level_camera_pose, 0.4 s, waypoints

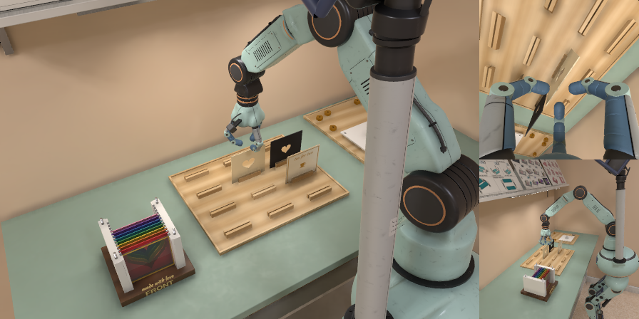R 0 736 989, 0 100 1, -49 -1 87, 33, tips 0 -25 133, 21 13 133, -21 12 133. Base. Camera 876, -2 62 78, 100 4 0
R500684497500600501451499587033t500500500i500500500m500500500 B500500500

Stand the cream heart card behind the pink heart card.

R499692499500600500450500587022t500507500i495497500m505496500
